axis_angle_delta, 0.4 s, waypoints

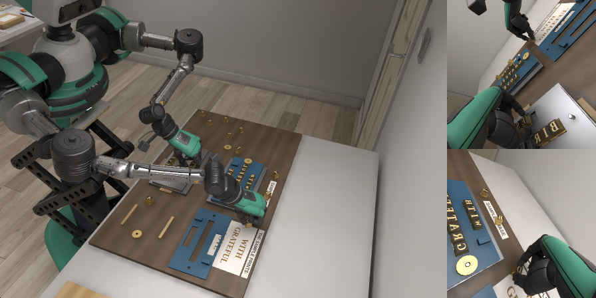R 716 -150 37, -1 0 -100, 85 52 0, 2, tips 15 34 124, 16 60 125, 6 44 72, -10 40 64, -21 39 58. L 475 -18 48, 1 21 -98, -100 -2 -1, 10, tips 15 -29 124, 15 -65 126, 7 -44 67, -10 -41 59, -22 -40 53. Base. Camera 859 -797 832, -26 73 -63, 93 36 3

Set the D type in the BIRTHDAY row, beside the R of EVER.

right position: -0.1 0.0 1.3; gripper: 0.0; thumb: 0.1 1.1 -0.3; index: 0.1 -1.0 -0.3; middle: 0.0 0.0 -0.5; ring: 0.0 0.0 -0.4; little: 0.0 0.0 -0.4
left position: 0.2 0.7 2.4; rotation: -0.24 0.05 -0.97 1.0; gripper: 1.1; thumb: 0.0 0.0 0.0; index: 0.0 0.1 0.0; middle: 0.0 0.0 0.7; ring: 0.0 0.2 0.4; little: 0.1 0.1 0.6
base: 0.0 0.0 0.0
